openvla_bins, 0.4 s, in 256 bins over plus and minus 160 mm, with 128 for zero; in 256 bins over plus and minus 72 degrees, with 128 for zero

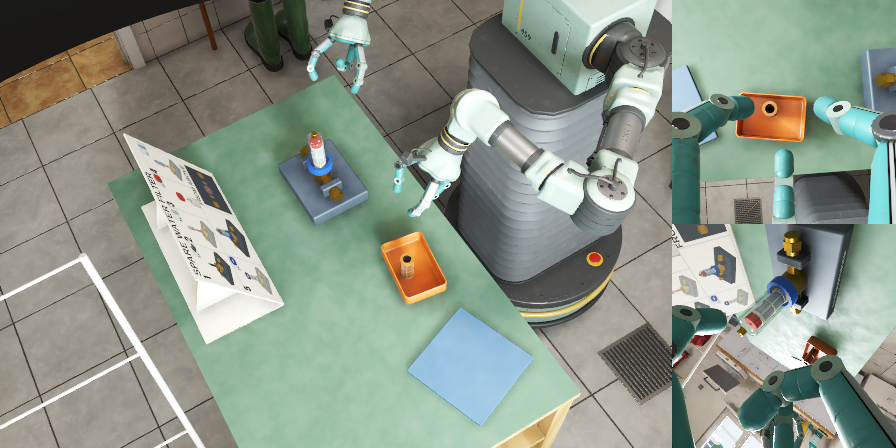R 7 -327 1835, -23 94 25, 97 19 16, 76, tips 0 -57 143, -18 -10 95, -52 30 146. L 155 -52 1617, -42 66 63, -77 -63 14, 55, tips 0 36 146, 31 -18 147, -31 -18 146. Camera 1603, -9 -53 -84

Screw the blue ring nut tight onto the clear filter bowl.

129 126 127 128 128 128 138 128 128 128 128 128 128 128 128 128 128 128 128 128 128 128 100 128 128 128 128 128 128 128 128 128
